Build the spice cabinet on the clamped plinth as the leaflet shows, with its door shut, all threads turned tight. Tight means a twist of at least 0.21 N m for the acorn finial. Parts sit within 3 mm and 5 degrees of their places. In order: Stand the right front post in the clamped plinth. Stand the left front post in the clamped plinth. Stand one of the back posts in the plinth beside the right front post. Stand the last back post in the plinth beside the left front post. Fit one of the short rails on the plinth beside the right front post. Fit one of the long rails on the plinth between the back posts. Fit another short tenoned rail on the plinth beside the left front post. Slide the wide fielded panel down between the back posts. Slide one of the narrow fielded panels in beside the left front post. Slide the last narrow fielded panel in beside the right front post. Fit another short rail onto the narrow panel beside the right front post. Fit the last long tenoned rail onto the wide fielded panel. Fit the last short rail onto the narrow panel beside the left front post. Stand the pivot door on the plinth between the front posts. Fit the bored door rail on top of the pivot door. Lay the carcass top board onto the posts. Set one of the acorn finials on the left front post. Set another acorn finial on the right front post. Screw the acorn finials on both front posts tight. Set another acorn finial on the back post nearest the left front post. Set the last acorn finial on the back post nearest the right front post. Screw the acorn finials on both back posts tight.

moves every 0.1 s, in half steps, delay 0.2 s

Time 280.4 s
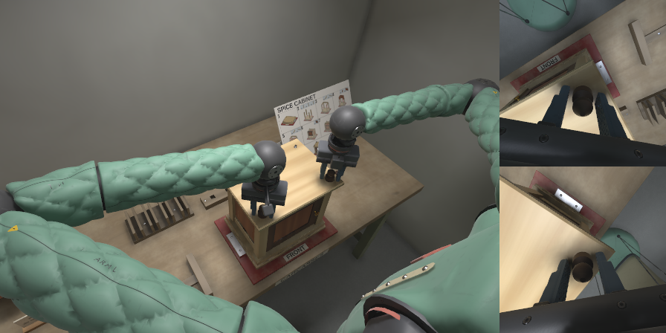C548 R567678397501600500600499500038e683634442 L513679364500600500400500498038e410593300

R499496497500388500500 L501496498500388500500e498508499
R499496497500390500500e498488503 L500498496500390500500
R499498497500392500500 L499498497500390500500
R499496497499390502500 L501496498500390500500
R500498496499394502500 L499498497500396500500e498510499
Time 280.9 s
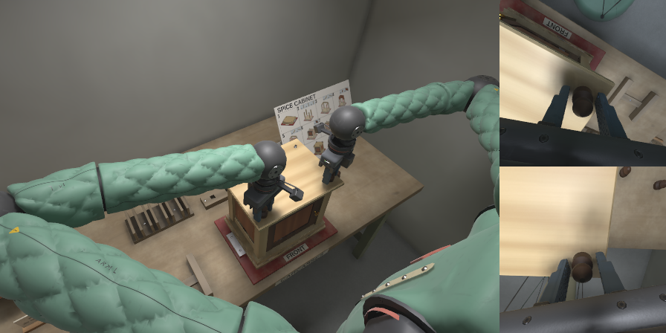C548 R566678397500600500552499586038e683631442 L514679364500600500450500414038e410595299

R499498497500432500500 L499498497502432501500
R499498497
R499498497500496500500 L502498497500496500500
R501496498502500501462 L501498498500500500462
hold
